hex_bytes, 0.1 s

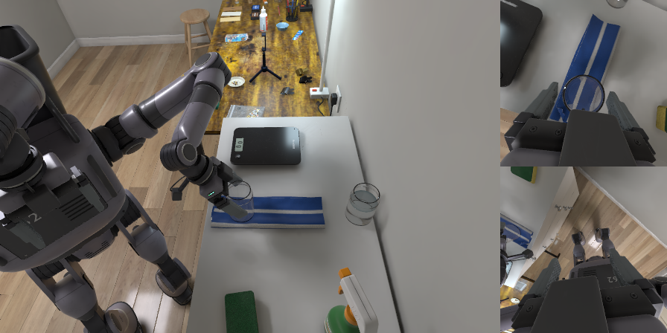R -344 439 279, 0 100 0, -74 0 -67, 94. L -71 638 460, 53 85 7, 13 0 -99, 94. Camera 1666, -5 75 66, 100 6 0

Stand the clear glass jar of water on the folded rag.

80080080080080080000087280773C7F680180B000
